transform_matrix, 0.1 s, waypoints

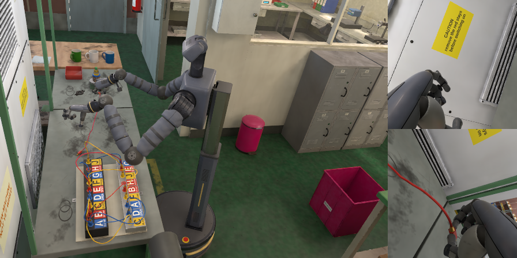R 696 -189 152, 34 -29 -89, 80 59 12, 2, tips 17 34 107, 18 57 108, 7 45 63, -10 43 56, -22 41 51. L 612 326 256, 33 45 -83, -94 9 -32, 35, tips 15 -12 111, 15 -81 112, 7 -44 74, -10 -40 66, -21 -39 59. Base. Camera -143 1594 1237, 8 -83 -55, -97 -19 14
right matrix: -0.495 0.798 0.344 0.696 0.752 0.592 -0.289 -0.189 -0.435 0.115 -0.893 0.152; gripper: 0.002; thumb: 0.017 0.034 0.107; index: 0.018 0.057 0.108; middle: 0.007 0.045 0.063; ring: -0.010 0.043 0.056; little: -0.022 0.041 0.051
left matrix: 0.068 -0.941 0.331 0.612 -0.890 0.093 0.446 0.326 -0.450 -0.325 -0.832 0.256; gripper: 0.035; thumb: 0.015 -0.012 0.111; index: 0.015 -0.081 0.112; middle: 0.007 -0.044 0.074; ring: -0.010 -0.040 0.066; little: -0.021 -0.039 0.059
base: 0.000 0.000 0.000

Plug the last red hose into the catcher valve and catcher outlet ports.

right matrix: -0.502 0.791 0.350 0.695 0.741 0.602 -0.297 -0.188 -0.446 0.111 -0.888 0.152; gripper: 0.000; thumb: 0.018 0.045 0.100; index: 0.020 0.046 0.102; little: -0.021 0.041 0.052
left matrix: 0.063 -0.939 0.338 0.612 -0.893 0.098 0.438 0.328 -0.445 -0.329 -0.833 0.256; gripper: 0.036; thumb: 0.014 -0.012 0.112; middle: 0.007 -0.044 0.075
base: 0.000 0.000 -0.073
